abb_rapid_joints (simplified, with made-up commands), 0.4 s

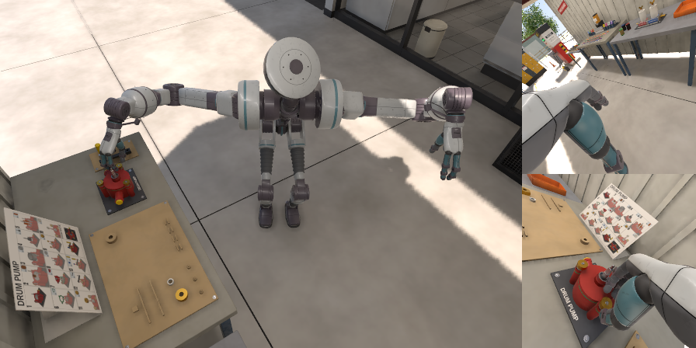R joints -30 51 94 113 79 -77 8, 341 -795 109, 4 -2 -100, 90 -44 4, 34, tips 21 31 153, 33 86 154, 9 85 155. L joints 8 78 71 118 88 -97 17, 508 568 259, 0 0 -100, -100 0 0, 119, tips 21 14 152, 30 -130 154, 6 -130 154. Torso joints 273. Base. Camera 1401 -153 1230, -66 1 -75, 2 100 0
T_ROB_R: MoveAbsJ [-29.7,51.1,93.7,113.3,78.8,-77.4,8.3], v10, fine, tool0;
T_ROB_R: g_MoveTo 34.0;
T_ROB_R: Set_thumb [21.5,31.1,152.9];
T_ROB_R: Set_index [33.2,85.6,154.3];
T_ROB_R: Set_middle [9.1,85.4,154.7];
T_ROB_L: MoveAbsJ [7.7,78.4,71.5,118.4,88.3,-96.8,17.5], v10, fine, tool0;
T_ROB_L: g_MoveTo 119.0;
T_ROB_L: Set_thumb [21.4,13.5,151.9];
T_ROB_L: Set_index [29.9,-129.6,153.6];
T_ROB_L: Set_middle [5.8,-130.1,154.5];
Set_torso [272.8];
Set_base [0.0,0.0,0.0];

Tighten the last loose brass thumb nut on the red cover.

T_ROB_R: MoveAbsJ [-29.4,50.6,92.5,113.5,78.3,-76.4,8.2], v30, fine, tool0;
T_ROB_R: g_MoveTo 33.9;
T_ROB_R: Set_thumb [21.4,31.2,153.0];
T_ROB_R: Set_index [33.2,85.5,154.3];
T_ROB_R: Set_middle [9.0,85.6,154.8];
Set_base [0.0,0.1,0.0];
